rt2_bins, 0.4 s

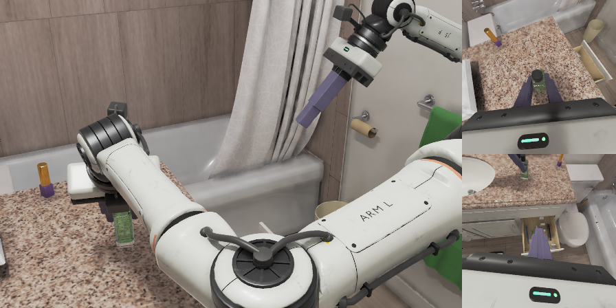R 478 183 524, 15 59 -79, 97 -24 0, 0. L 460 562 432, 60 -15 -79, -25 -97 0, 30. Camera -261 713 900, 80 -40 -45, -45 -89 0

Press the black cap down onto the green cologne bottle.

0 128 128 128 128 128 128 254 128 128 127 128 128 128 156
